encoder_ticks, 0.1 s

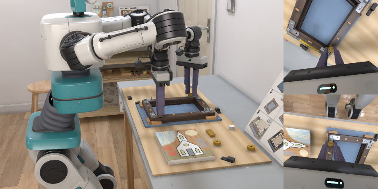R joints 111 35 -116 125 -83 70 89, 347 -126 847, 0 0 -100, 8 100 0, 24. L joints 95 12 -101 69 -82 82 -84, 538 46 847, 0 0 -100, -64 77 0, 24. Torso joints 296. Base. Camera 18 -1316 1350, 20 92 -33, 98 -22 -3
3311,2452,733,3469,1104,2840,3062,24,3128,2179,896,2834,1118,2982,1092,24,296,0,0,2048

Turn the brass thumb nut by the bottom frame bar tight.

3317,2450,729,3470,1107,2838,3328,21,3122,2181,909,2834,1108,2991,833,21,296,0,0,2048
